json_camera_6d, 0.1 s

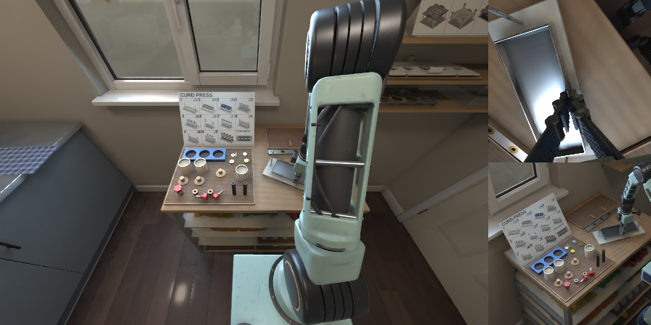R 245 79 764, 3 57 82, -45 74 -50, 3. Base. Camera 1561, 0 -65 -76
{"arm": {"position": [0.245, 0.079, 0.764], "rotation": [0.893, 0.351, -0.283, -0.449, 0.740, -0.501], "gripper": 0.003}, "base": [0.000, 0.000, 0.000]}

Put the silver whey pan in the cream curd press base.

{"arm": {"position": [0.245, 0.079, 0.767], "rotation": [0.893, 0.340, -0.295, -0.449, 0.720, -0.529], "gripper": 0.000}, "base": [0.000, 0.000, 0.000]}
